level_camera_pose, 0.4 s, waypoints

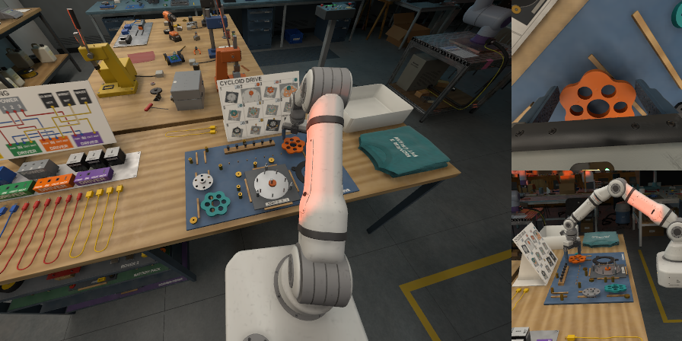R 201 661 717, 9 100 2, 91 -8 -40, 108. Base. Head -6 52. Camera 708, 0 79 62, 100 0 0
R550665429509600502591492460108 B500500500 E500500

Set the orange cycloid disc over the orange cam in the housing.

R543654409505600499566495425098 E496499
